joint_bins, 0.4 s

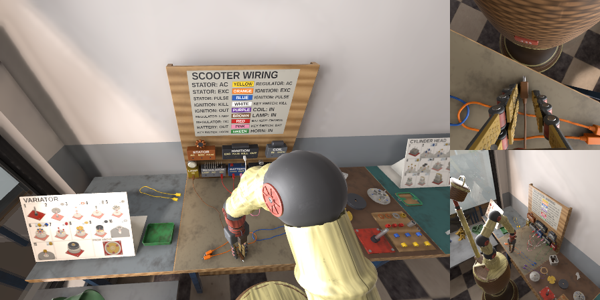R joints -7 -8 48 116 -3 35 173, 322 28 24, -20 -5 -98, -28 96 0, 23. Torso joints 213. Base. Camera 55 169 864, 73 -21 -65, -27 -96 0

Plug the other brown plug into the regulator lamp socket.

128 129 128 127 127 128 130 1 128 128 128 128
